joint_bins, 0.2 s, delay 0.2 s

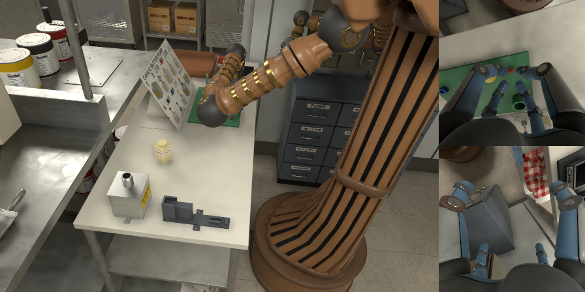R joints -73 -48 77 122 47 -97 58, 459 -489 98, 10 1 -100, 73 -68 7, 195, tips 0 -110 179, 109 0 179, 0 109 179, -109 0 179. L joints 34 50 -98 108 50 -97 43, 521 3 65, -1 0 -100, -85 53 1, 32, tips 0 26 179, 26 0 179, 0 -25 179, -26 0 179. Torso joints 447. Base. Camera -80 1126 926, 39 -65 -65, -84 -54 4

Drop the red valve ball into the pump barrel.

128 128 128 128 128 128 128 255 128 128 128 128 128 128 128 128 128 128 128 128 129 126 125 124 125 133 125 41 128 128 128 128 128 128 128 128 128 128 128 128 128 128 128 128
